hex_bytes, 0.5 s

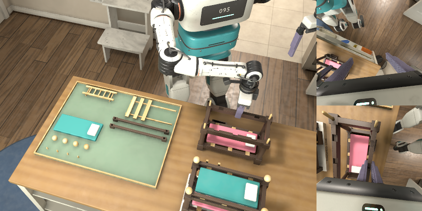R 341 1081 777, 0 100 0, 28 0 96, 14. L 614 901 976, 0 100 0, 95 0 31, 128. Base. Camera 1235, 0 80 60, 100 0 0

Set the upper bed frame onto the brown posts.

800800804800800800C8A800800800800800800000800800800
